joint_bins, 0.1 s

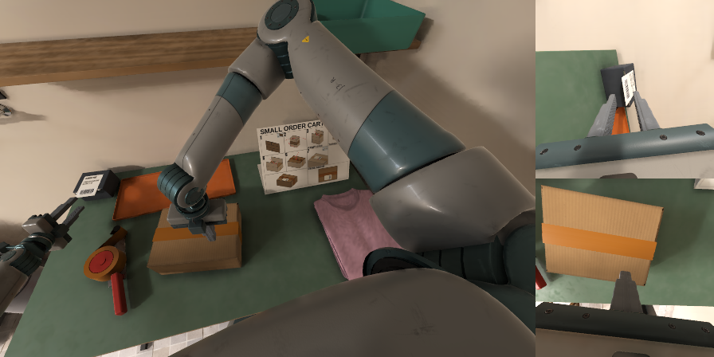R joints 103 2 -121 121 85 -57 -46, 395 45 995, 0 0 -100, -28 -96 0, 0. L joints 23 49 -34 65 -32 11 -5, 768 526 893, 93 -20 -31, 30 -6 95, 36. Torso joints 845. Base. Head -22 52. Camera 125 -25 1563, 57 -23 -79, -37 -93 0

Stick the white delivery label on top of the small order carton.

128 128 128 127 128 128 127 0 134 121 128 115 126 134 124 71 128 128 128 128 128 128
